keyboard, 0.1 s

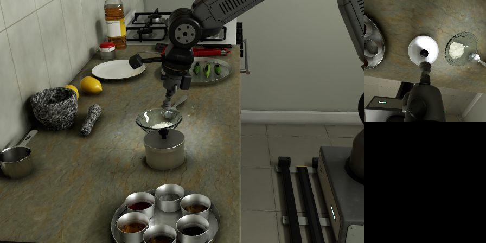R -55 458 964, -25 97 5, -37 -14 92, 40. Camera 607, -2 46 89, 100 4 0

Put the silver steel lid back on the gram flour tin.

> d6 r11 i1 j4
